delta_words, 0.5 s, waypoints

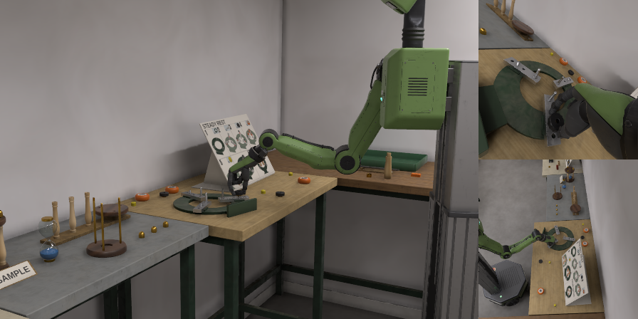R 2 495 2011, 0 100 0, -97 0 25, 4, tips -1 34 124, 32 62 125, 6 44 68, -10 42 60. Base. Camera 537, 0 18 98, 100 -1 0

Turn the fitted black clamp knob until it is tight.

R right 1 tipaway 0 close 4t514507499i489489495m500500501r500500500 B500500500
